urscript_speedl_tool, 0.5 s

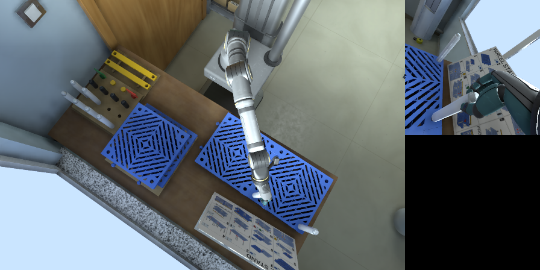R 237 1071 -2, 3 99 -11, 27 -11 -96, 17, tips 13 23 104, 18 53 105, 3 54 105. Base. Camera 1264, 0 98 22, 100 1 0

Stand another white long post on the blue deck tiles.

speedl(in_tool([0.000, 0.004, 0.013, 0.00, 0.00, 0.00]), a=5)
rq_move(245)
set_thumb([-0.003, -0.029, 0.011])
set_index([0.002, 0.016, 0.005])
set_middle([-0.001, 0.010, 0.004])
set_base([0.000, 0.000, 0.000])
